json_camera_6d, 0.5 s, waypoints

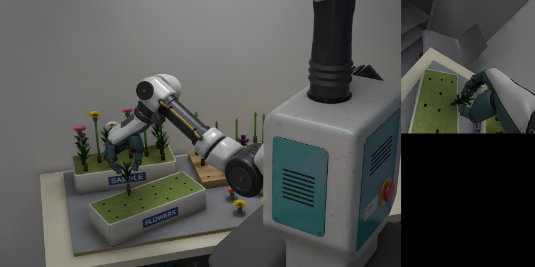R -186 83 1669, 2 89 45, -99 7 -9, 24, tips 16 25 124, 24 65 125, 6 64 125, -10 43 56, -22 42 51. Base. Camera 989, -2 -89 -46
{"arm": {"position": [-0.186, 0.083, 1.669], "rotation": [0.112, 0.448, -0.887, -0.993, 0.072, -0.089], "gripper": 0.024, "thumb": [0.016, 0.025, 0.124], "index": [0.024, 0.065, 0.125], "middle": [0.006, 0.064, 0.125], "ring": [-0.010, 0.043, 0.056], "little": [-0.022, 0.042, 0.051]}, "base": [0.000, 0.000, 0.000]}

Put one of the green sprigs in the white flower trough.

{"arm": {"position": [-0.185, 0.094, 1.676], "rotation": [0.111, 0.446, -0.888, -0.993, 0.074, -0.088], "gripper": 0.009, "thumb": [0.017, 0.035, 0.122], "index": [0.023, 0.058, 0.124], "middle": [0.006, 0.059, 0.123], "ring": [-0.010, 0.043, 0.055], "little": [-0.021, 0.041, 0.052]}, "base": [0.000, 0.000, 0.000]}
